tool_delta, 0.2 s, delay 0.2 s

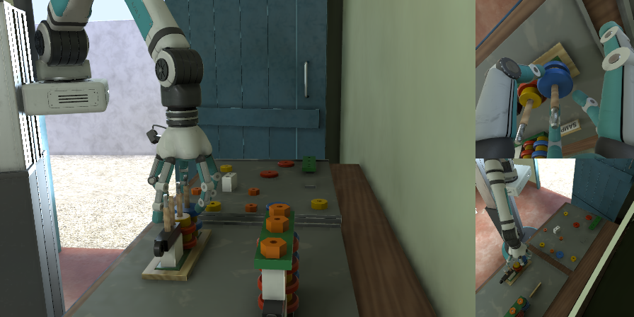R -106 264 820, 0 100 0, 99 0 -15, 56, tips 0 -36 146, 89 -29 145, 21 29 146, -21 29 146, -89 -29 145. Base. Camera 358, -1 22 98, 100 3 0

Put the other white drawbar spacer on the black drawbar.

R529501442500500502510t500495500i514496492m503504500r497504500l486496492 B500500500
